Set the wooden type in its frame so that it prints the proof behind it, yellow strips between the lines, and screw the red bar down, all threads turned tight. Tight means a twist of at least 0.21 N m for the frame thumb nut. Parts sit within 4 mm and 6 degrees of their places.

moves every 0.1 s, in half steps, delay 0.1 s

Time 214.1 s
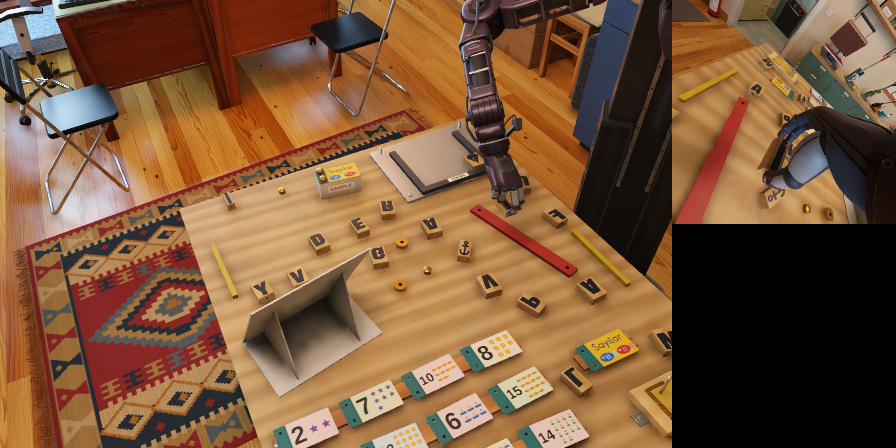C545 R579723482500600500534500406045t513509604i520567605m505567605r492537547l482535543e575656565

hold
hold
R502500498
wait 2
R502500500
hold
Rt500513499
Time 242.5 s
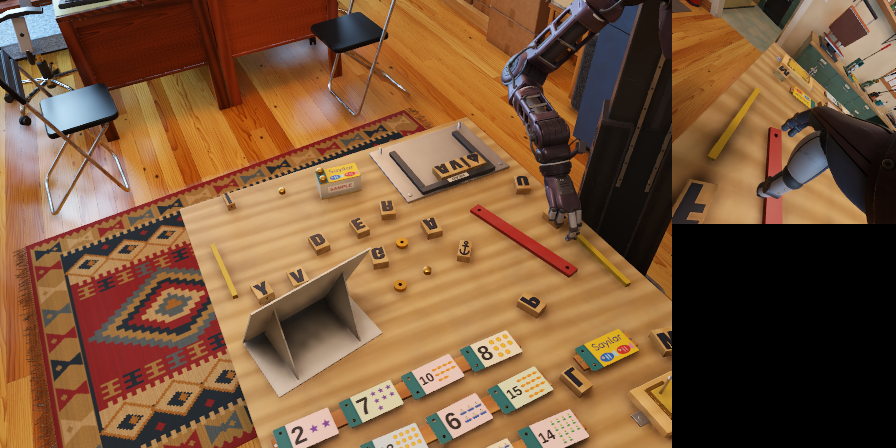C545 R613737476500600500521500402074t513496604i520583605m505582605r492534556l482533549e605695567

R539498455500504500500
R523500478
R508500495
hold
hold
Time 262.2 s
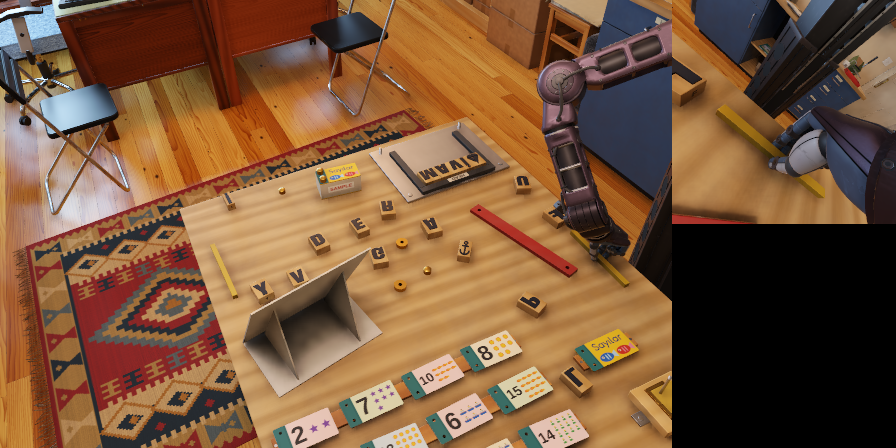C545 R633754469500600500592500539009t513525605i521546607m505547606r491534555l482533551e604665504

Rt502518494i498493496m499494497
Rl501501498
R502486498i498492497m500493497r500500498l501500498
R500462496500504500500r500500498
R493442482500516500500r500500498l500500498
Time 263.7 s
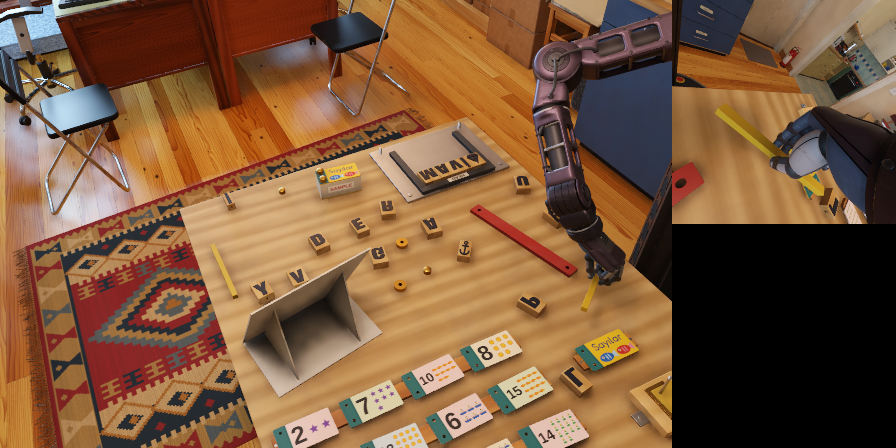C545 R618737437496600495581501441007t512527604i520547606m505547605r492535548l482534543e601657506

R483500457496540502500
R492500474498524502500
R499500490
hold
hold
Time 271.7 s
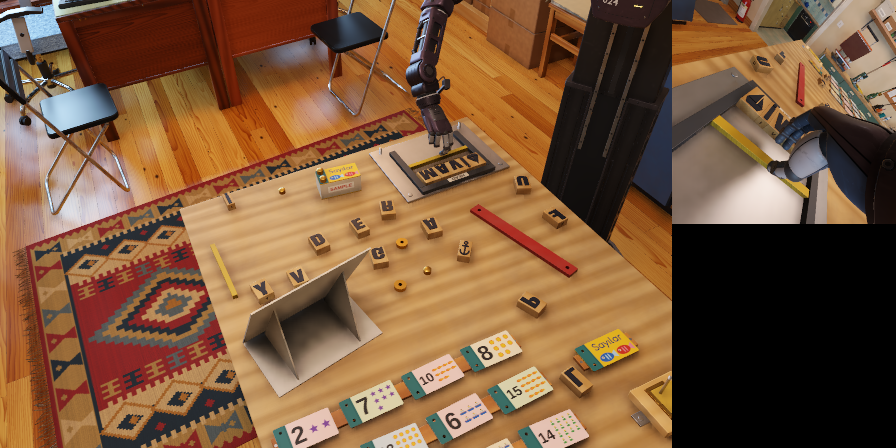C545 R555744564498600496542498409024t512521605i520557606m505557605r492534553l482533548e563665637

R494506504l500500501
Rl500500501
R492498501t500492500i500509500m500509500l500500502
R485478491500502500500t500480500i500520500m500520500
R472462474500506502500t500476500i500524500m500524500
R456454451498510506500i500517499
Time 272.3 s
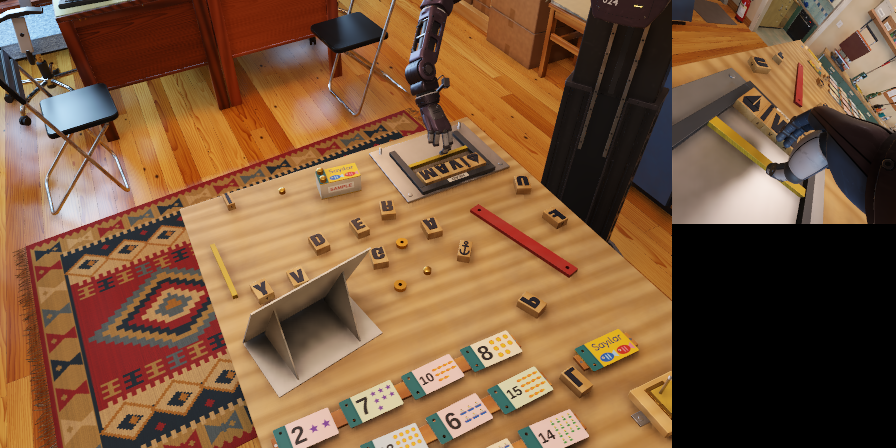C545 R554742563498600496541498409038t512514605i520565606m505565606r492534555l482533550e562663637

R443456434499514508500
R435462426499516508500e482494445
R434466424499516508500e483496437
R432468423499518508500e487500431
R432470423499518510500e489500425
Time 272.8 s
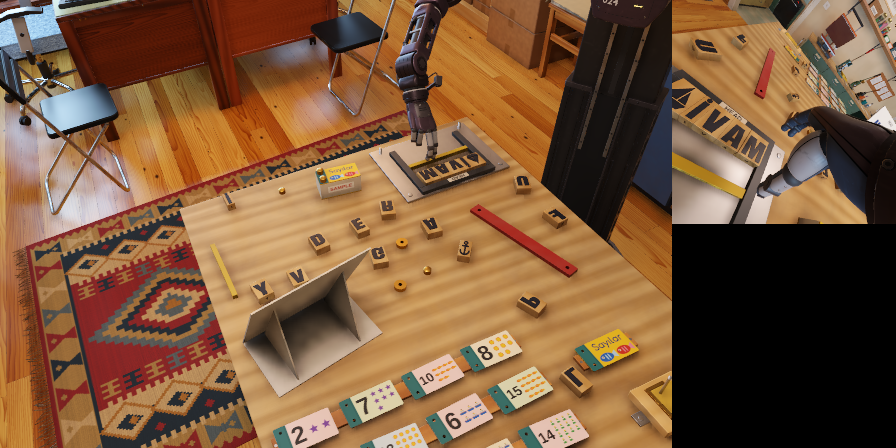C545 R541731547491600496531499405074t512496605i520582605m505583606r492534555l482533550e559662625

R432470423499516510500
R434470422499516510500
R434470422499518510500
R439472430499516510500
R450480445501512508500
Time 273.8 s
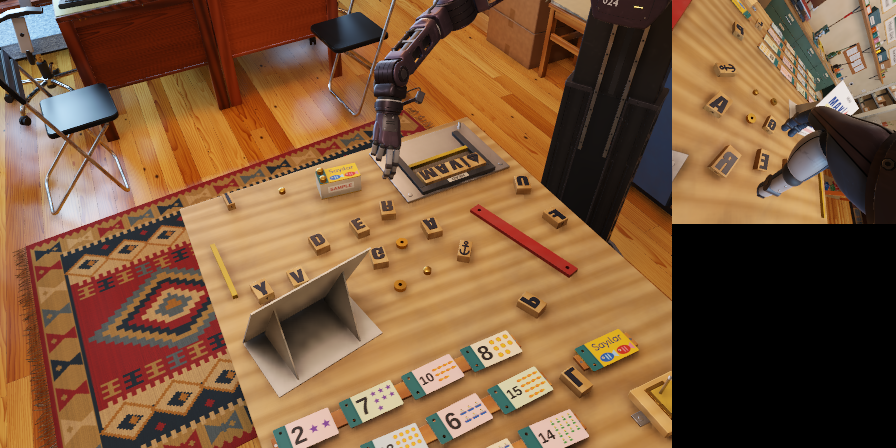C545 R516716514478597499507500400074t512496605i520582605m505583606r492534555l482533550e559660591

hold
hold
R492506503
hold
R492506501
R494504500
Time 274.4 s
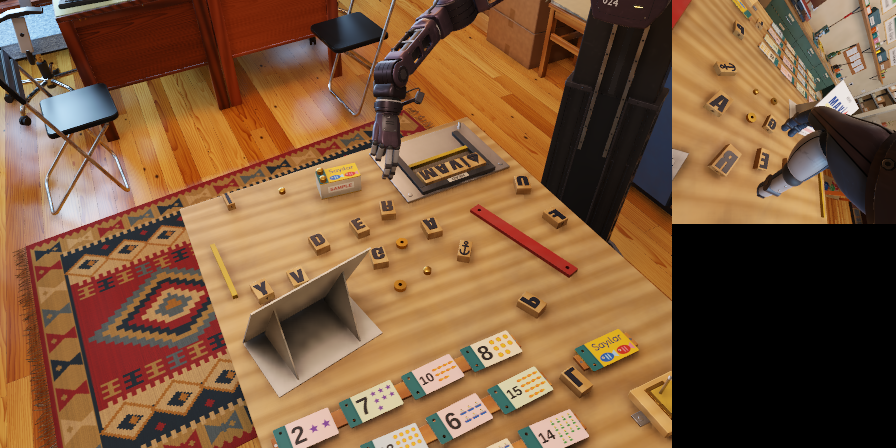C545 R515717515477597498507500400074t512496605i520582605m505583606r492534555l482533550e559661591

hold
hold
R494510502
R494524502e500512496
R494538500e500528494
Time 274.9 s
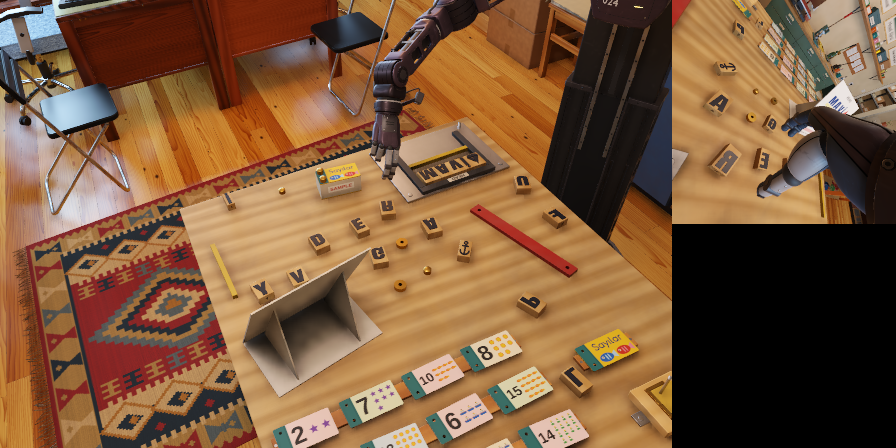C545 R515717515478597499507500400074t512496605i520582605m505583606r492534555l482533550e559661590

R494550500e501538492
R494546498e502536494
R494542500e500536496
R496542500e500534498
R496540500e500534496
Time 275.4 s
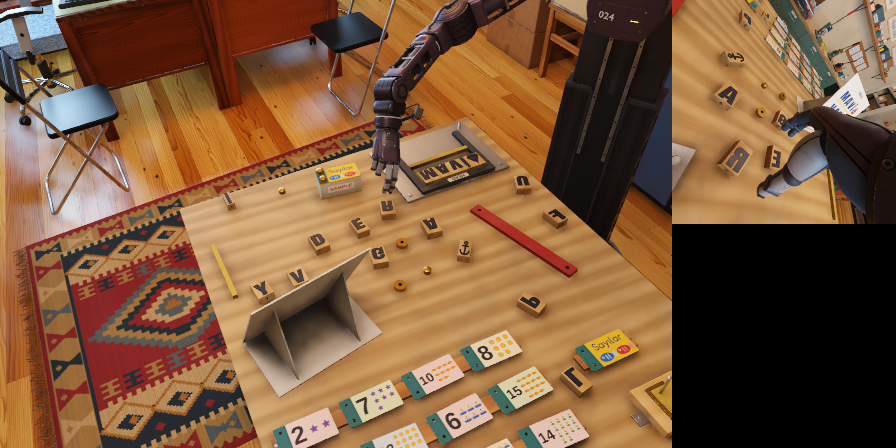C545 R515729515478597499507500400074t512496605i520582605m505583606r492534555l482533550e560671590

R494536500e498532498
R494534500e496530500
R494528500e494528502
hold
hold
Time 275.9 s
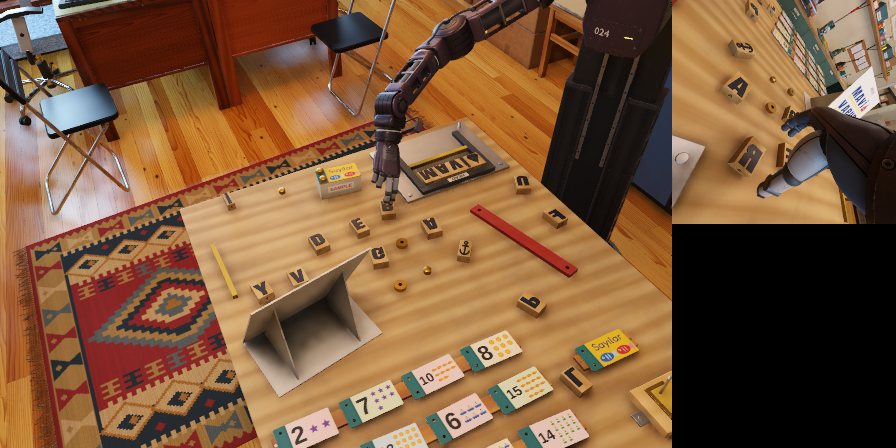C545 R515737515478597499507500400074t512496605i520582605m505583606r492534555l482533550e559681590

hold
hold
hold
R496524502t500504500i500495500m500496500
R498542500
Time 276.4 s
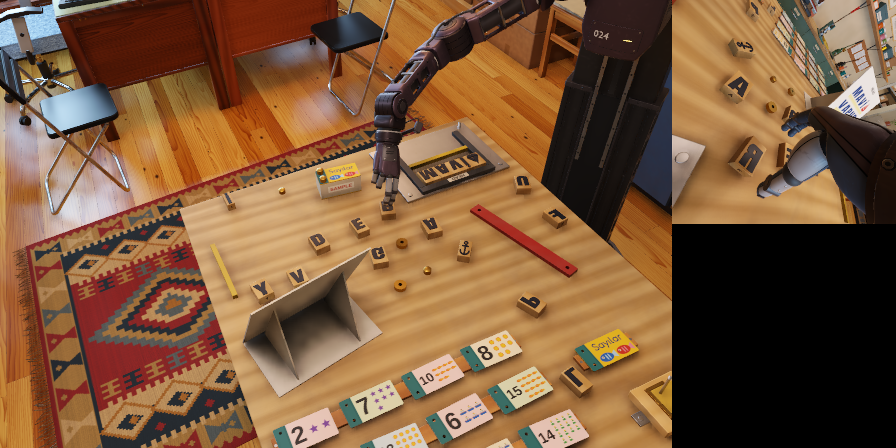C545 R515738515477597499507500400074t512496605i520582605m505583606r492534555l482533550e559681590

R500552498m500496499
R500554498m500500499
R498548500500498500500t500504500i500497500m500498500l501500499
R494538500t500502499i500499500l501500500
R492524501t500504500i500497500m500496500l500500499
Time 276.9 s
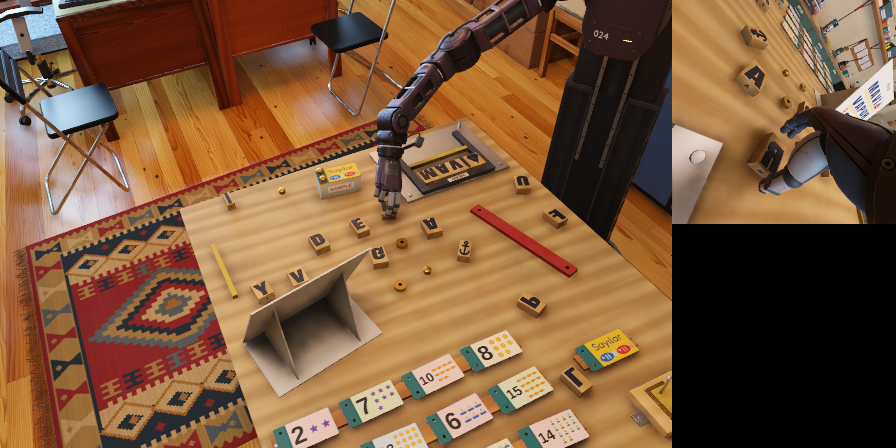C545 R517749515478597498507500400065t512501605i520577605m505579605r492534555l482533550e564686585

R492512499t500499500i500501500m500499500l500500501
Rl500500501
Rl500500501
Rm500501500r500499500
Rl500500499
Rt500511500i500494500m500495500
R492504495500498500500m500490500
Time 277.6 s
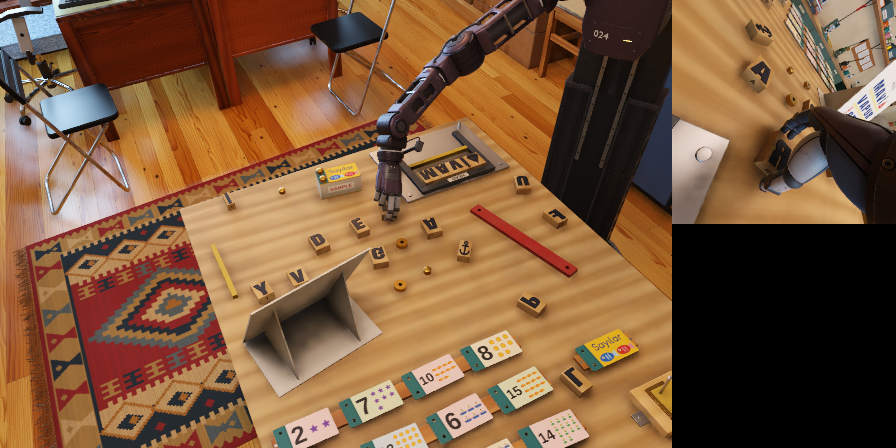C545 R517752515478597498508500400063t512501605i520577605m505577605r492534555l482533551e565687583

Ri500494500m500495500
Rt500502499i500494500m500495500
Ri500498500m500499500
Rt501507499i500496500m500495499r500501499l500500499
Rt501514499i499495500m500494499r500500497l501500498
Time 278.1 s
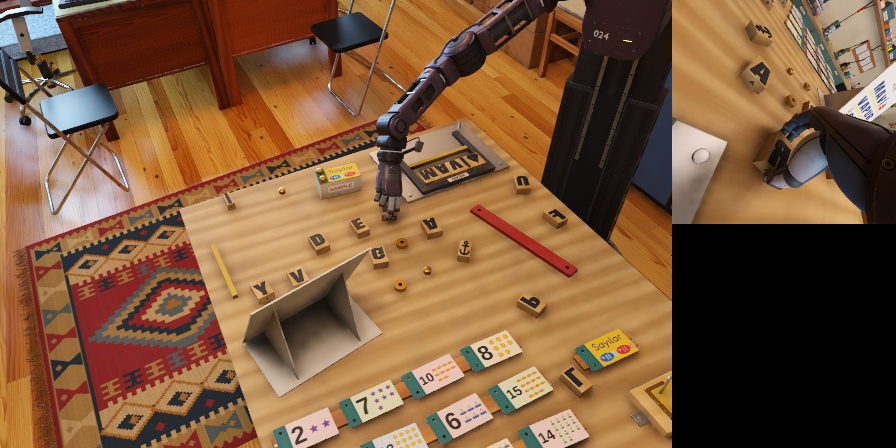C545 R516752514478597498508500400048t512509604i520570605m505570605r492533555l482533550e565687581

Rt501515499i499494500
Rt501516498i499492499m500492499r500500498l501500498
Ri500491499m500491499r500500498l500500498
Rt500515498r500500498
R492492501r500500498l500500498
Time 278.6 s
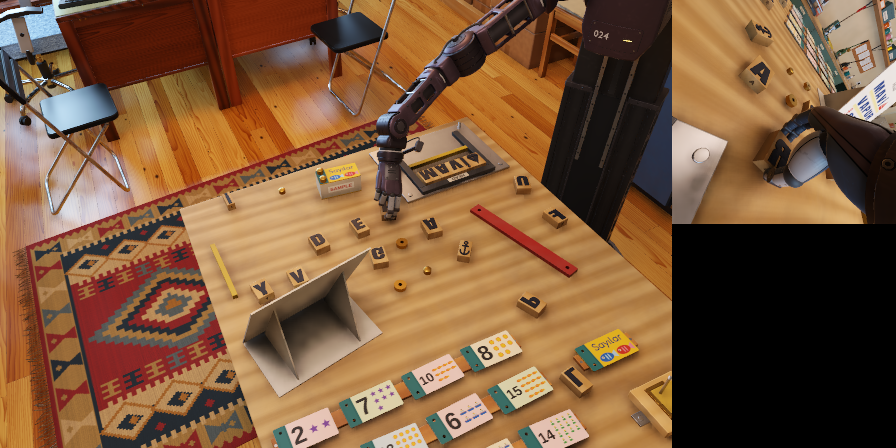C545 R516752514478597498508500400045t513511604i520569605m505569605r492534552l483533547e565687581

R494470504500498500500
R508454524500496500500r500500498l501501498
R526446550500492498500
R539454573500488498500e465468621
R546470585500486498500r500501499l500501499e478468616
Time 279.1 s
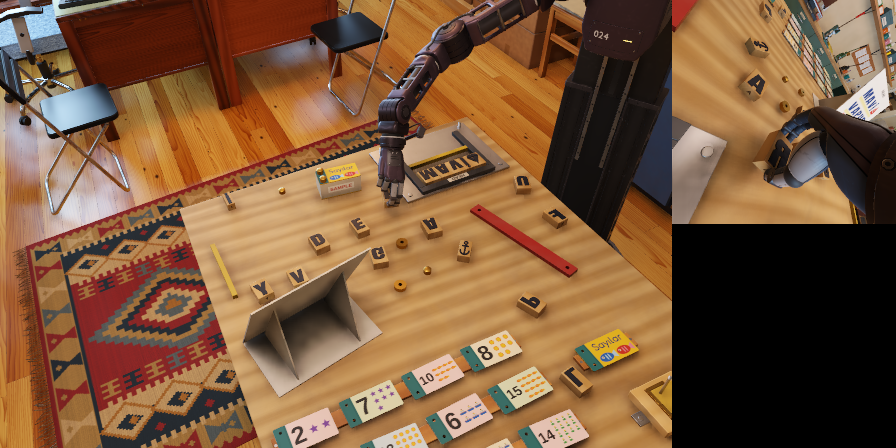C545 R519742519477597498511500401045t512511605i520569605m506569605r492533549l483534545e559684598

R551488591500486498500e490472607
R549498591500486498500e499472598
R549504593500484498500t501516498r499501499l499501499e502468588
R549504593500484498500
R549506593500486498500
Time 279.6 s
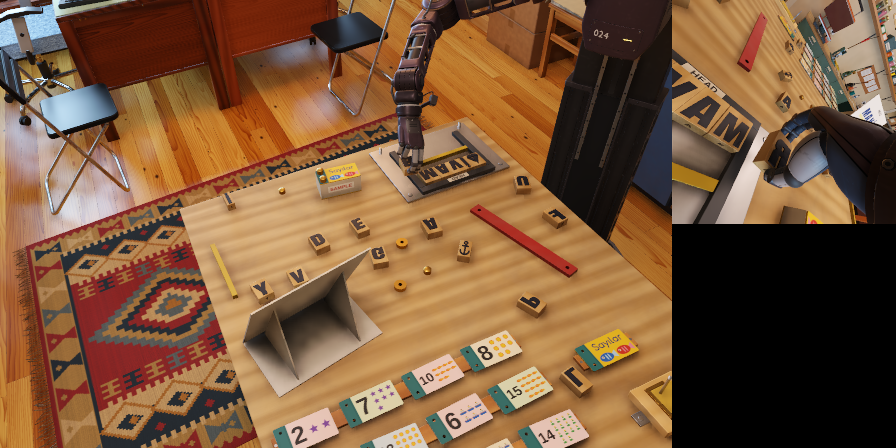C545 R533737543477597495524501403045t512511605i520569605m506569605r492535548l482535544e556676627

R549506593500486498500
R545514593500484498500r500501499
R540524589500486498500
R533534574502488498500
R518540549502492498500
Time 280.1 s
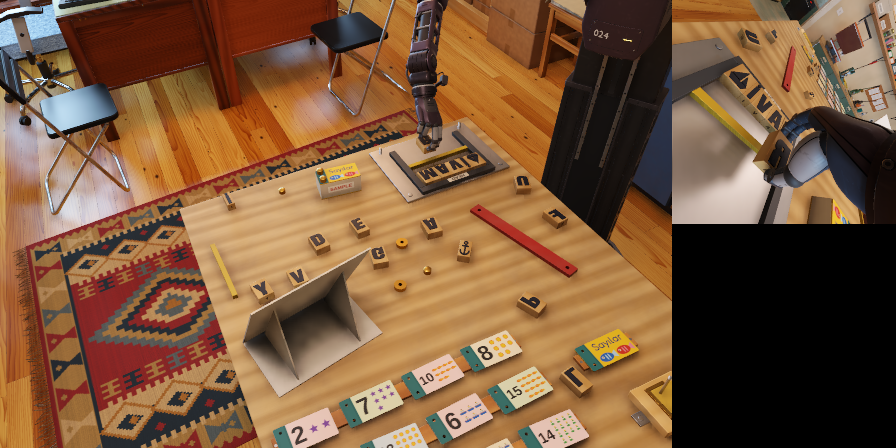C545 R547740567478597492536500407045t512511605i520569605m506569605r491536547l481535543e561664647

R504534526
R495520512
Rt502515498
hold
hold
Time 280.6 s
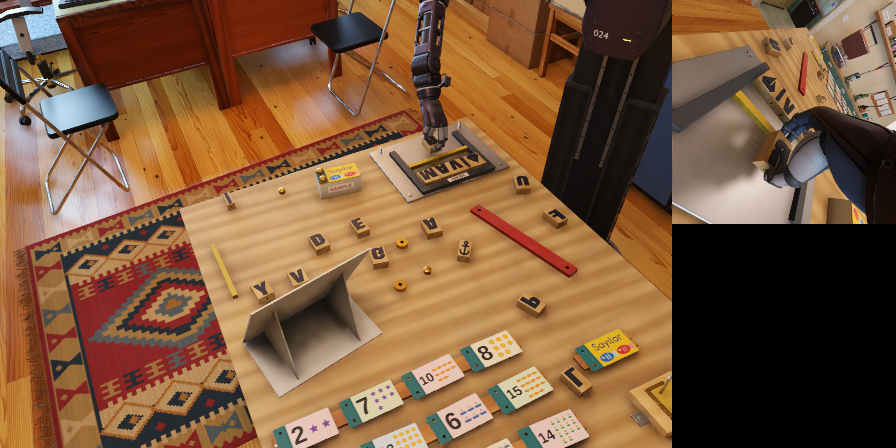C545 R550745573479597492539501408045t512511605i520569605m506569605r491536547l481535543e562664649

hold
hold
hold
R492518505502496496500
R494528500502494494500
R497524492
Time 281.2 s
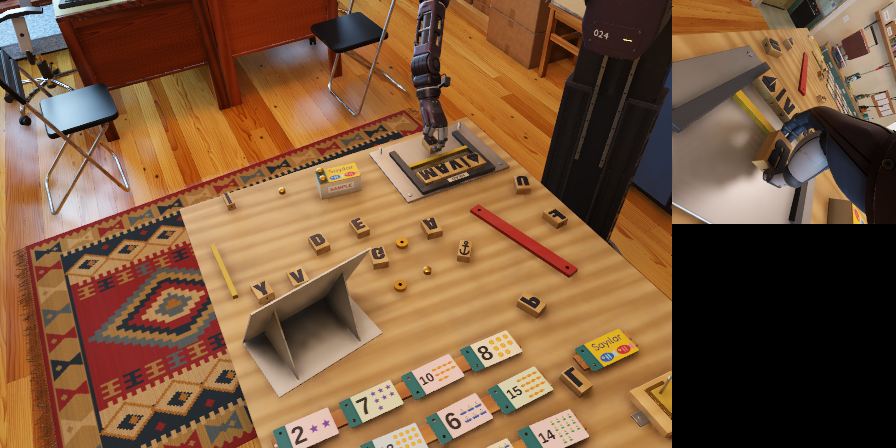C545 R551746572480598492540501408045t513511605i520569605m506568605r491536547l481535543e562665648

R503514484
R505506480
R507506479
R511506491
R523506506500500498500
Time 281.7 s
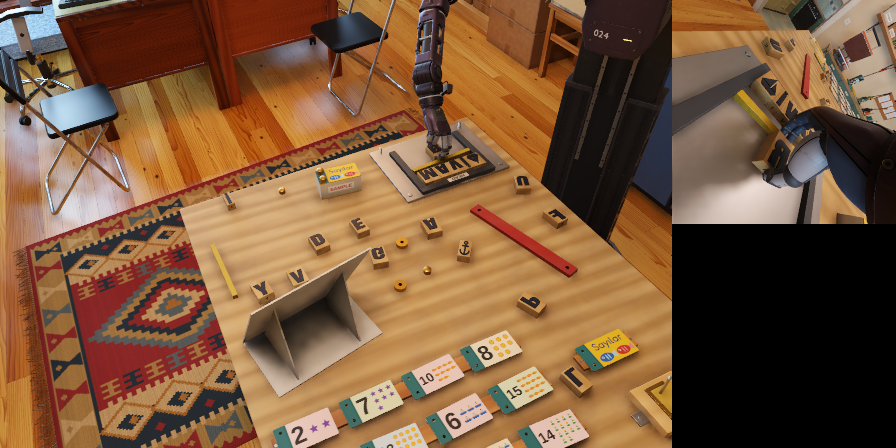C545 R553749567482598492541501409045t513510605i520569605m505568605r491536547l481535543e561669645

R546506525
R567506535
R560504532t501516498i500494500m500494498
R540504521
R519506513t501518498
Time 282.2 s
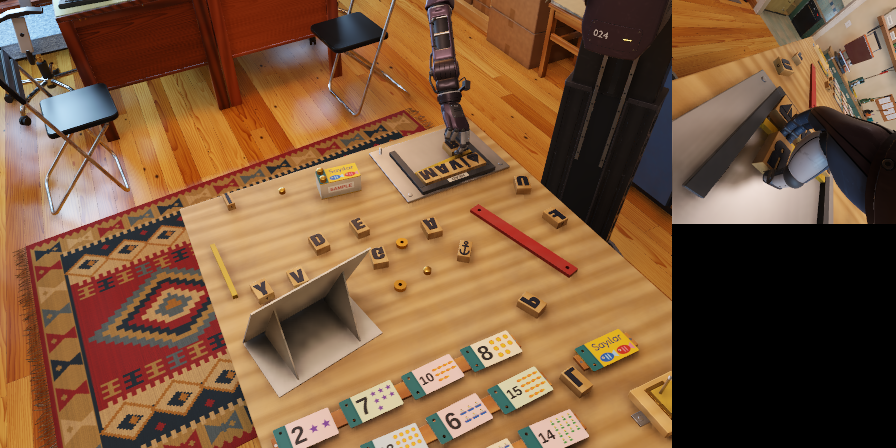C545 R565749571482598492541501409045t512509605i520567605m505567605r491536547l481535543e562665649

R507506510
hold
hold
hold
R494504502t501508500i500497500m500496500
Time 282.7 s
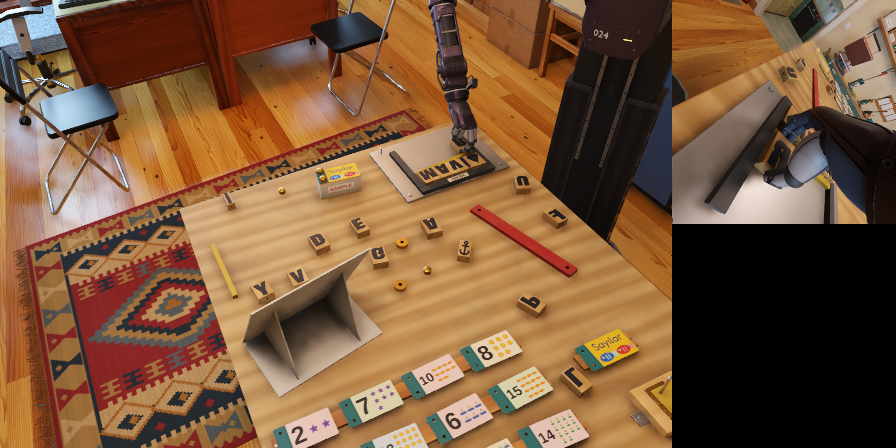C545 R571749573482598492541500409045t512510605i520568605m506568605r491536547l481535543e563665650

R494502502t501500500i500500501m500499500
R492500503t500498500i500502500m500502500
R492492503t500496500i500504500m500504500
R494470500t500490500i500511500m500511500r500500501l500500501
R501450492500502498500t500487500i500513500m500514500r500497503l501498504
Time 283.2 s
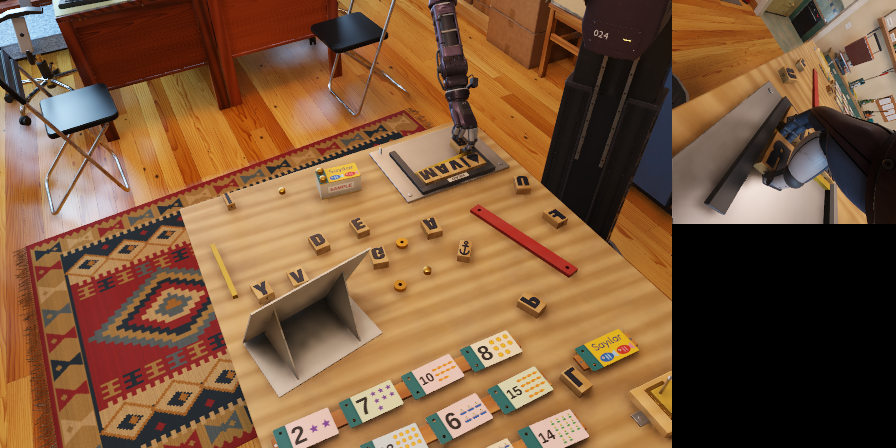C545 R571748573482598492541500409050t512507605i520570606m506570605r491536547l481535543e563664650

R525456462502510494500t501491500m500510500r500498505l500499503
R549472430503518490500r500499503l501498505
R560484412503524488500r500500502l500500503
R564494409503528486500r500501503l500500501e488600419
R566502411501528486500l500500501
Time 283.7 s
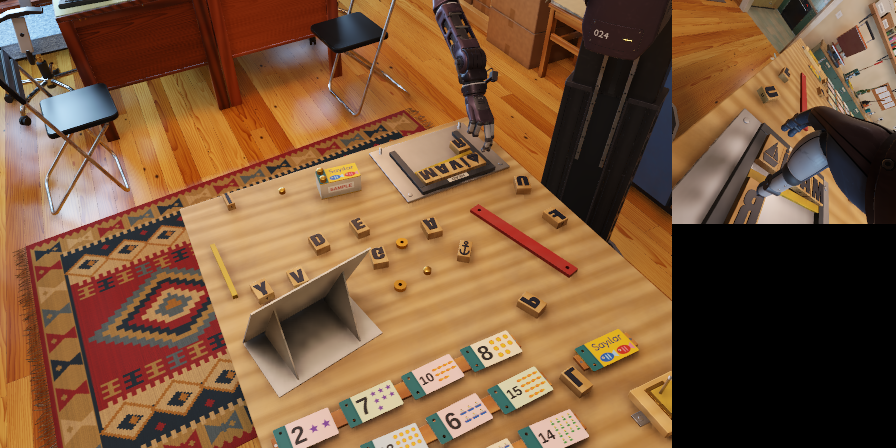C545 R581738560487599496530500405074t513496605i520583606m506582605r492534551l482533548e561670645

R566506413501526488500r500501503
R564516417501524488500r500500502
R561528421499524488500l501500501
R542540445499516492500
R522544472500508496500r500499501
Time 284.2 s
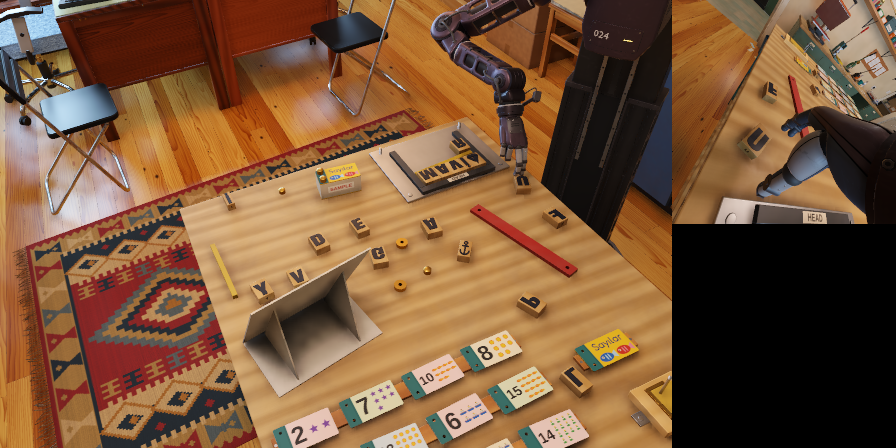C545 R599741536498600499506499400074t513496605i520583606m506582605r492534555l482533549e565695622

R507530491
R502512500
Rl500499501
hold
R496504504500502500500t500504500i500495500m500494500
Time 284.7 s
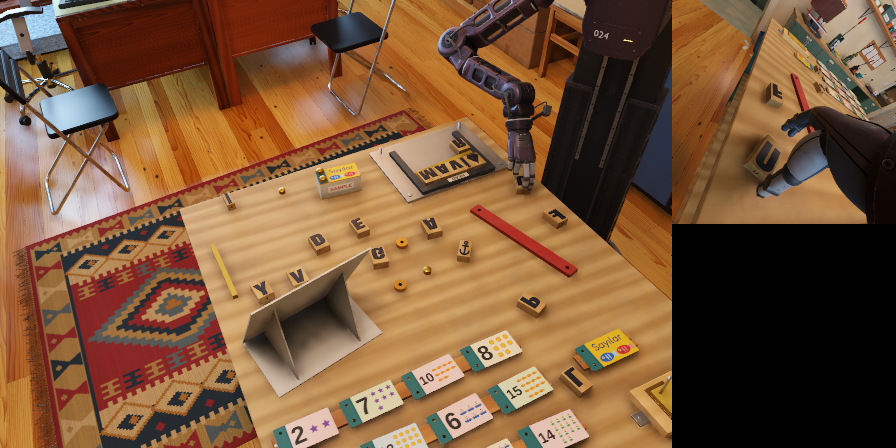C545 R603746532500600499502499400074t513496605i520583606m506582605r492534556l482533550e568701618

R496508504500508500500t500511500i500489500m500488500
R498512504502512500500i500489500m500488500
R502522502502510498500t500509499i500490499m500490500
R506532502t500507499i500497499
R504524504500502500500t500503500i500496500
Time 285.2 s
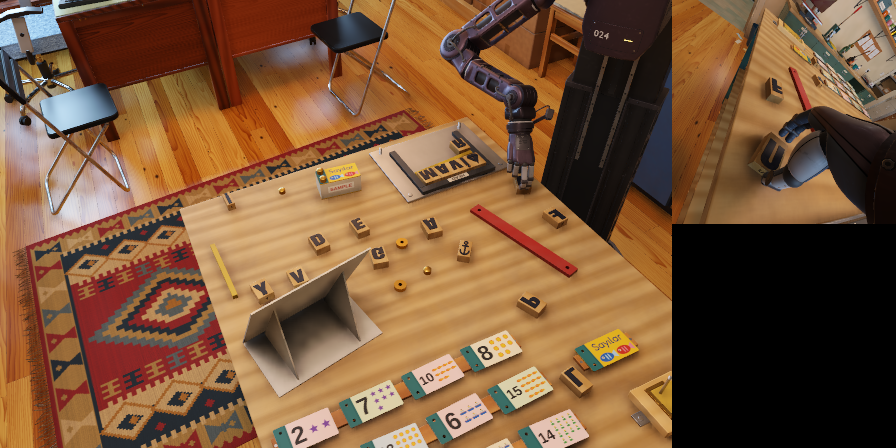C545 R603749532500600500495500400051t513507605i520571606m506570605r492533556l482532550e570703618

Rt499500500i500499500m500499500
Rt500505500i500496500m500496499r500500499l500501499
Rt501512499i500494500m500494499r500500497l501500498
Rt501516498i500493499m500492498
Ri499494500l501500498
Rt501516498i499492499m499491498r500500498l501500498
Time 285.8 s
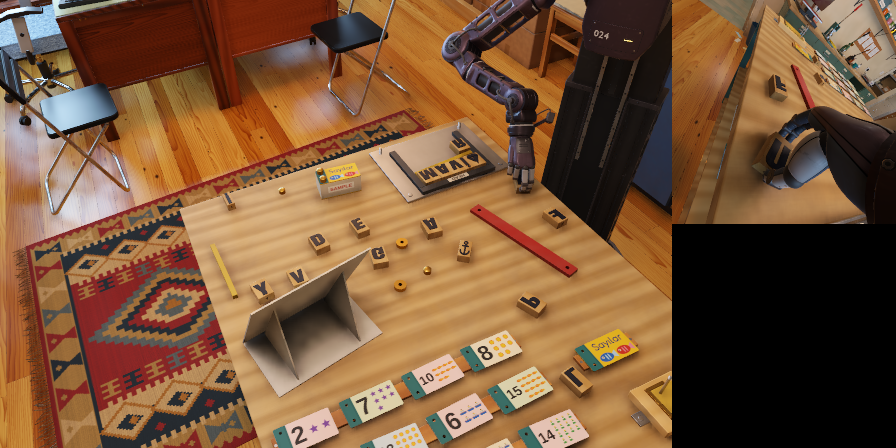C545 R604751533500600500494500400045t513509604i520568605m506568605r492533553l483533548e571704618

Rr500500498
Rr500500498l500500498
hold
R496500502r500500498l500500498
R494482504500498500500
R487460509500496500500
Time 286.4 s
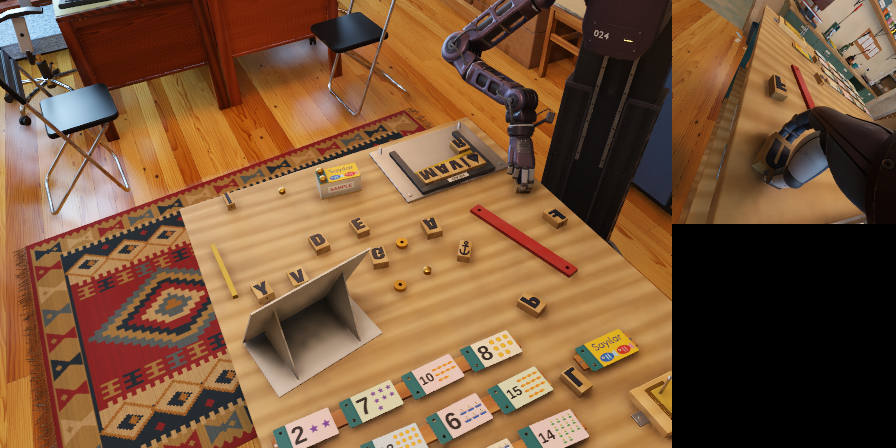C545 R604751533500600500494500400045t513510604i520567605m505567605r492533551l482533546e571704618

R468450526500490500500r500501498l500501499
R447448544500484500500
R432462559500480500500
R426482565500478498500
R424496566500476498500m500492499r500501499l500501499
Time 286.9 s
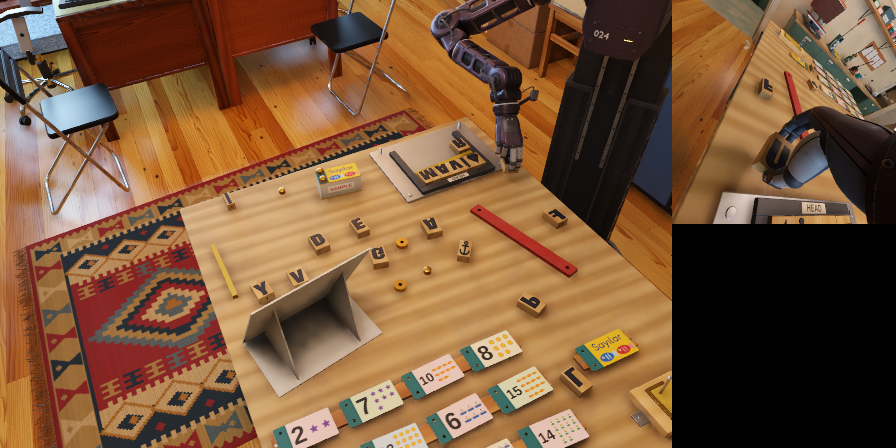C545 R594739541500600500506500400045t513510604i520567605m505567605r492534549l482534544e563690628

R422502566502476498500
R421504568502476500500
R419506568500476500500
R421512568502476498500t500516498r499501499
R426516563502476498500
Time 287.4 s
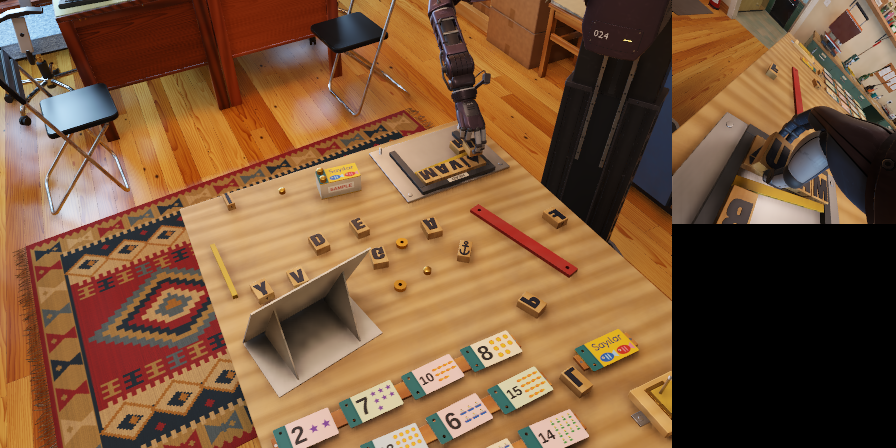C545 R573738559500600500527500404045t513510604i520567605m505567605r492535548l482535543e560669644

R445520548500482498500
R464524531500488500500
R481518517
hold
hold
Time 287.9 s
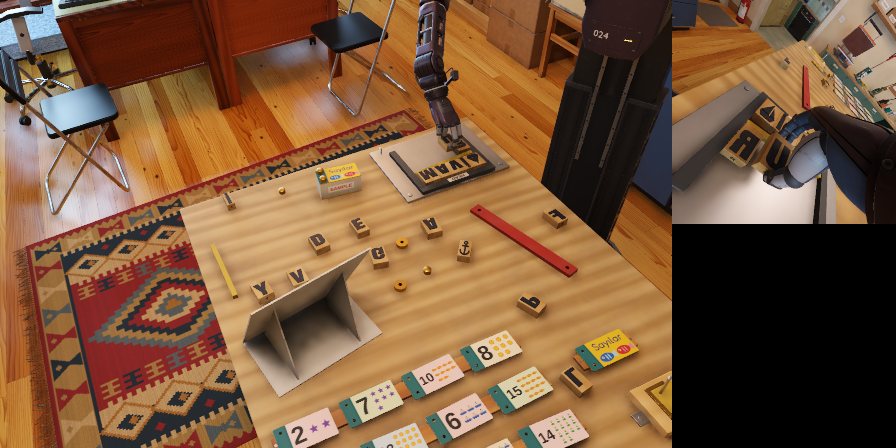C545 R561742569500600500540500408045t512510604i520567605m505567605r491536547l482535543e561666647

hold
hold
hold
R496520500502498498500
R498534496506496498500
R498536498504498500500
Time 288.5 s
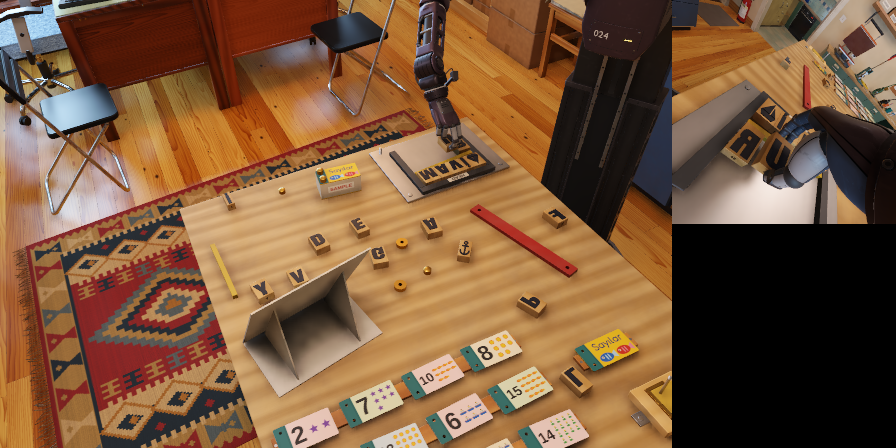C545 R561743569500600501540501408045t512510604i520567605m505567605r491536547l482535543e561667646

R498530502
R502522504
R504514504
hold
hold
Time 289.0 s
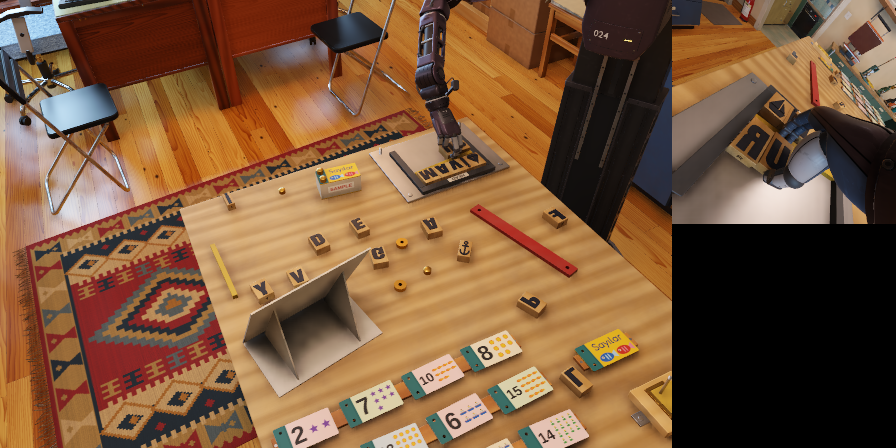C545 R562749568500600503541502409045t512509604i520567605m505567605r491536547l482535543e561671644

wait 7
Rt502515499
hold
Rt501513499i500494500m500494499
R496506504t500506500i500498500m500497500
R496504504t500499500i500501500m500501500
R496500504t500498500i500503500m500503500
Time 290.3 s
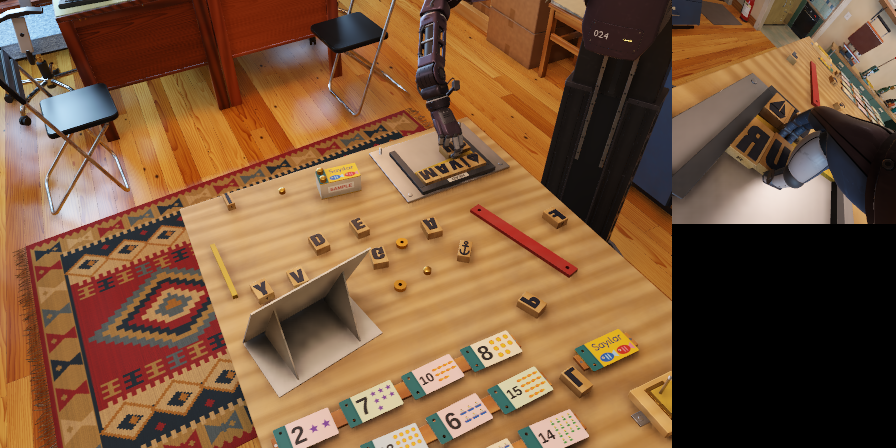C545 R563749568500600502541502409046t512509605i520567605m505567605r491536547l482535543e561671644

R496496504t500496500i500505500m500505500
R494478504t500487499i500515500m500515500r500500502l500500501
R490456507t500488500i500513500r500499503l500498505
R461454519500508500500t500492500m500510500r500499506
R424464535500516498500r500499505l500499502
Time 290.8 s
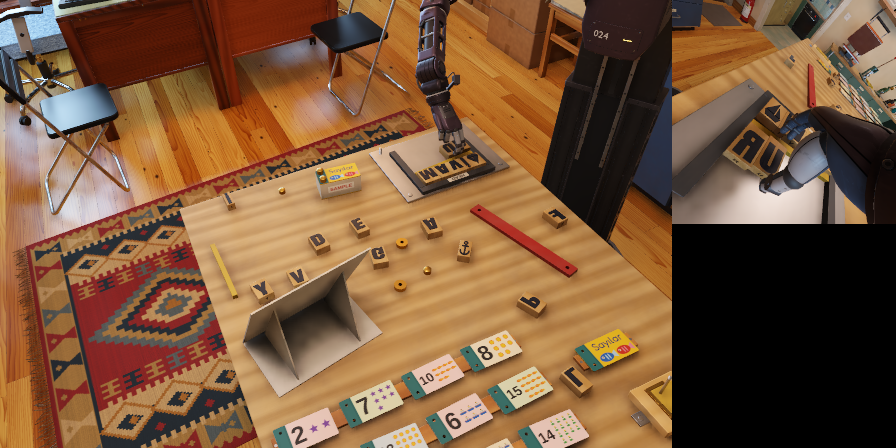C545 R562743569500600503541502409070t512498605i520580606m505580605r491535549l482534544e561668645

R403480545498522498500r500500503l501500501
R395494548498524500500r500500502l501500501
R393500548498524500500r500500502l501499502
R393504548498524500500l500500501
R395504546498522502500l500500501
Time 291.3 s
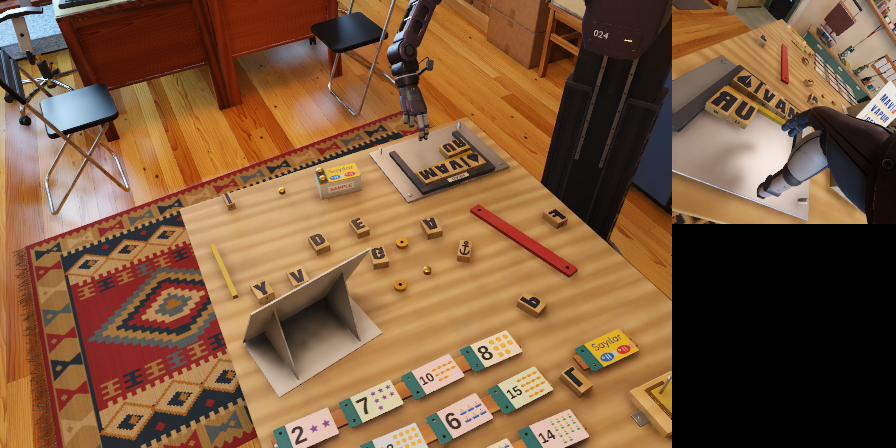C545 R538737579501600501522501402075t512496605i520583605m505583605r491534554l482533548e561662649

R397504545500522502500l500500501
R413504540500520502500
R434504531500516502500e493498490
R459506517
R482504507500504500500
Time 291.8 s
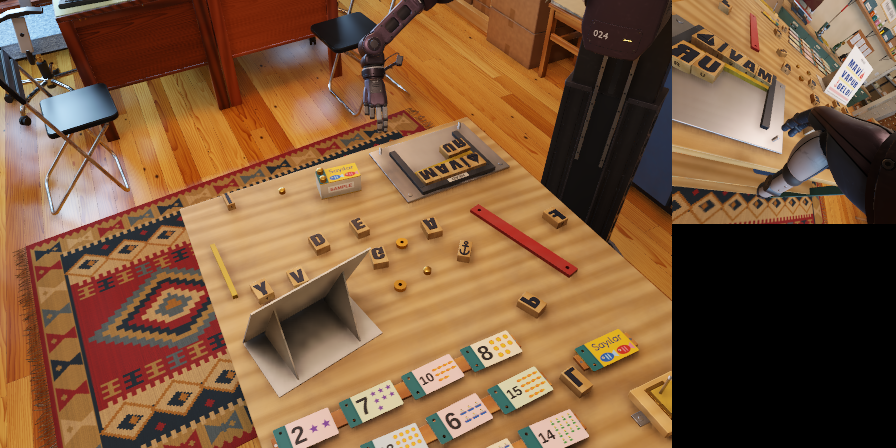C545 R516737589501600499505499400075t512496605i520583605m505583605r491534555l482532550e560667644

hold
hold
hold
R494506502
B501501502
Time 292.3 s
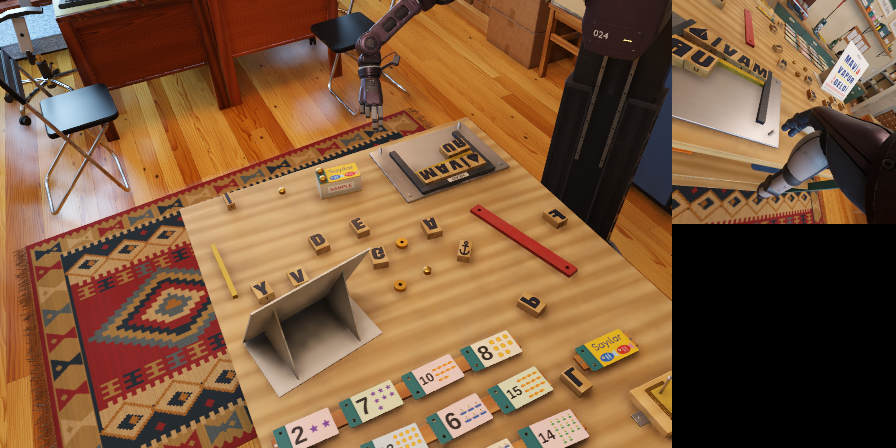C545 R513737590500600499502499400075t512496605i520583605m505583605r491534555l482532550e560667644

B504503512
B508507527
B513511542
B517514554
B520516563
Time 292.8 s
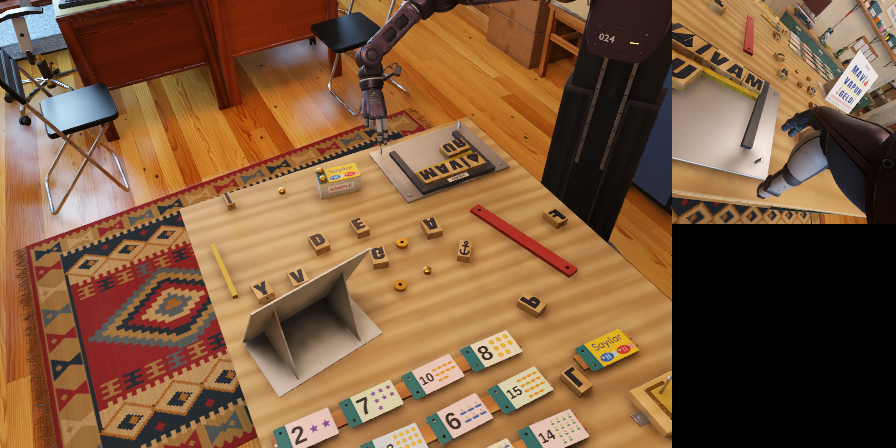C545 R516737570500600499511499401075t512496605i520583605m505583605r491534555l482532550e557667631

B521518568
R513490511 B521518569
B520518566
B518516560
R496504504 B515513549
